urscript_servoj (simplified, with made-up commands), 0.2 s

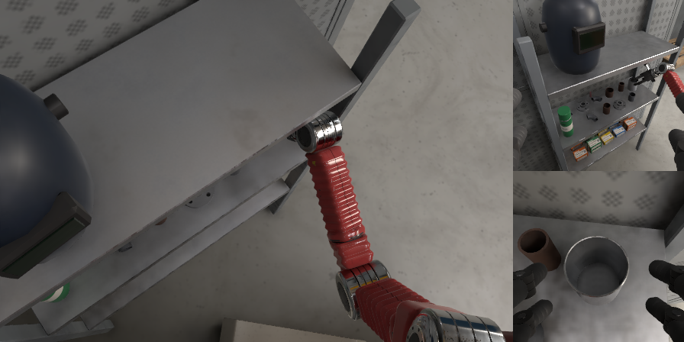R joints 1 11 63 99 -157 71 -116, 317 -711 109, 54 -39 -74, -59 -81 0, 86, tips 18 -51 147, 18 51 146, -18 51 146, -18 -51 146. L joints 71 45 -25 111 -68 76 -101, 448 112 658, 19 -91 -37, -98 -20 0, 126, tips 18 74 147, 18 -74 147, -18 -74 147, -18 74 147. Torso joints 629. Camera 345 -240 1197, -5 -29 -96, -98 -16 10
right: servoj([0.0206, 0.1921, 1.0988, 1.7301, -2.7462, 1.2423, -2.0221])
right: rq_move(80)
right: set_thumb([0.018, -0.051, 0.147])
right: set_index([0.018, 0.051, 0.146])
right: set_middle([-0.018, 0.051, 0.146])
right: set_ring([-0.018, -0.051, 0.146])
left: servoj([1.2352, 0.7774, -0.4336, 1.9306, -1.1931, 1.3277, -1.7710])
left: rq_move(0)
left: set_thumb([0.018, 0.074, 0.147])
left: set_index([0.018, -0.074, 0.147])
left: set_middle([-0.018, -0.074, 0.147])
left: set_ring([-0.018, 0.074, 0.147])
set_torso([0.629])

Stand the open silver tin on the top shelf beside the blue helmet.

right: servoj([0.0316, 0.2031, 1.0833, 1.6648, -2.7494, 1.1897, -2.0310])
right: rq_move(81)
right: set_thumb([0.018, -0.051, 0.146])
